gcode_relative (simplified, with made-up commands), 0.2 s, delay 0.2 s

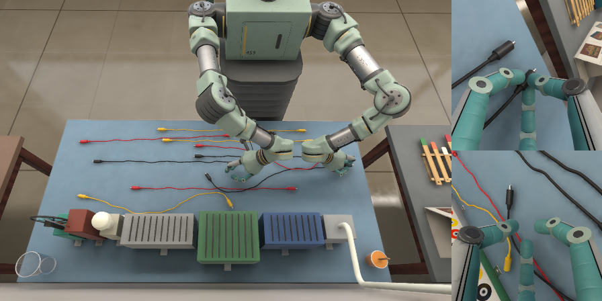R 484 -110 52, 5 -68 -73, -5 73 -68, 23, tips 0 -20 146, 17 10 146, -17 10 146. L 448 359 33, -4 78 -63, -3 63 78, 8, tips 0 10 144, 12 -4 145, -12 -4 145. Base. Camera 855 -143 1007, -44 1 -90, 0 100 1

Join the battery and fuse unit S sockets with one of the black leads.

T2 G91 G1 X0.3 Y0.3 Z-0.3 A0.0 B0.0 C0.0 S0.0
T2 M100 (index) -1.2 0.3 -0.7
